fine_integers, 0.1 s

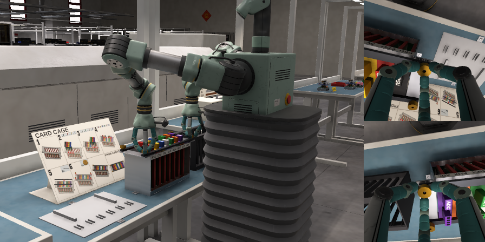R 409 -138 202, 0 0 -100, 61 79 0, 27, tips 0 -22 146, 19 11 147, -19 11 146. L 414 199 202, 0 0 -100, -70 72 0, 19, tips 0 18 146, 16 -8 146, -15 -8 146. Base. Camera -562 1376 627, 55 -81 -20, -83 -56 2
40944,-13802,20215,10195,29691,-70,2718,0,-2151,14621,1869,1088,14658,-1872,1085,14647,41393,19857,20154,11794,-29104,21,1908,0,1776,14622,1580,-844,14559,-1478,-828,14599,0,0,0

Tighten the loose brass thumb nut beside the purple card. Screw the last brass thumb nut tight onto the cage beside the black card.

40952,-13869,20261,11452,29272,23,1951,0,-1842,14623,1466,832,14657,-1548,857,14644,41335,19701,20771,16588,-26648,26,1956,0,1930,14625,1685,-897,14561,-1636,-883,14603,-17,-18,0
